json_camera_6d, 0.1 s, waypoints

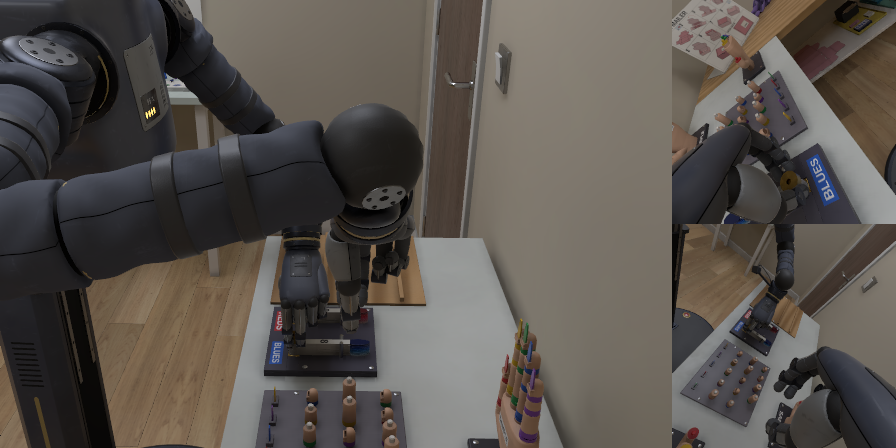R 15 79 656, 0 89 45, 6 -45 89, 30, tips 15 25 124, 24 69 126, 6 70 126, -10 40 66, -22 39 59. L -67 178 1098, 0 89 45, -5 -45 89, 17, tips 27 -31 124, 23 -64 126, 5 -61 124, -10 -43 56, -22 -42 51. Camera 699, 0 -89 -45
{"right": {"position": [0.015, 0.079, 0.656], "rotation": [-0.998, -0.031, 0.052, 0.060, -0.451, 0.891], "gripper": 0.030, "thumb": [0.015, 0.025, 0.124], "index": [0.024, 0.069, 0.126], "middle": [0.006, 0.070, 0.126], "ring": [-0.010, 0.040, 0.066], "little": [-0.022, 0.039, 0.059]}, "left": {"position": [-0.067, 0.178, 1.098], "rotation": [-0.999, 0.020, -0.045, -0.049, -0.448, 0.893], "gripper": 0.017, "thumb": [0.027, -0.031, 0.124], "index": [0.023, -0.064, 0.126], "middle": [0.005, -0.061, 0.124], "ring": [-0.010, -0.043, 0.056], "little": [-0.022, -0.042, 0.051]}}

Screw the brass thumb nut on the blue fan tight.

{"right": {"position": [0.015, 0.079, 0.656], "rotation": [-0.999, -0.026, 0.045, 0.052, -0.449, 0.892], "gripper": 0.030, "thumb": [0.015, 0.026, 0.124], "index": [0.024, 0.069, 0.125], "middle": [0.006, 0.069, 0.125], "ring": [-0.010, 0.040, 0.066], "little": [-0.021, 0.039, 0.059]}, "left": {"position": [-0.066, 0.178, 1.099], "rotation": [-0.998, 0.028, -0.058, -0.064, -0.445, 0.893], "gripper": 0.028, "thumb": [0.021, -0.024, 0.124], "index": [0.023, -0.070, 0.125], "middle": [0.005, -0.068, 0.124], "ring": [-0.010, -0.042, 0.058], "little": [-0.022, -0.041, 0.052]}}
